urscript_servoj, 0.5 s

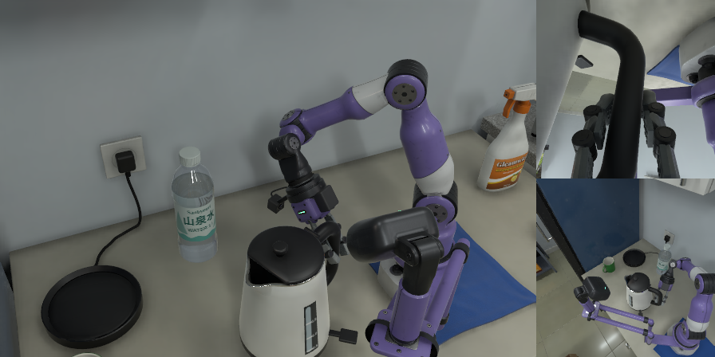R joints -6 15 115 -72 73 -92, 138 124 141, -57 22 -79, -27 -96 -7, 25. Camera 3 816 846, 28 -74 -62, -93 -36 1
servoj([-0.1107, 0.2673, 2.0009, -1.2640, 1.2698, -1.6144])
rq_move(177)

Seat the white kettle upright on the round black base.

servoj([-0.0838, 0.2684, 1.9830, -1.3161, 1.2365, -1.5563])
rq_move(255)
